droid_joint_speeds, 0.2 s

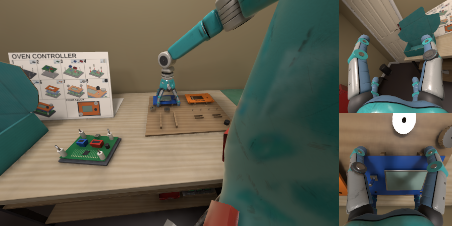R joints 54 67 -85 66 97 -54 12, 460 -528 23, 1 0 -100, 100 -7 1, 126, tips 0 -77 120, 77 0 120, 0 78 120, -77 0 120. L joints -61 73 37 143 -63 -10 -123, 344 406 368, 95 -31 -7, -29 -94 17, 126, tips 0 73 123, 73 0 123, 0 -73 123, -73 0 123. Torso joints 485. Base. Head -55 36. Camera 126 -71 344, 46 -66 -59, -82 -57 0

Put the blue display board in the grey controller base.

[0.00, 0.00, 0.00, 0.00, 0.00, 0.00, 0.00, 0.02, 0.000, 0.051, 0.022, -0.076, 0.000, 0.026, 0.000, -0.078, 0.026, 0.077, 0.000, 0.026, 0.00, 0.00, 0.00, 0.00, 0.00, 0.00, 0.00, 0.00, 0.000, 0.000, 0.000, 0.000, 0.000, 0.000, 0.000, 0.000, 0.000, 0.000, 0.000, 0.000, 0.000, 0.000, 0.000, 0.00, 0.00, 0.00]
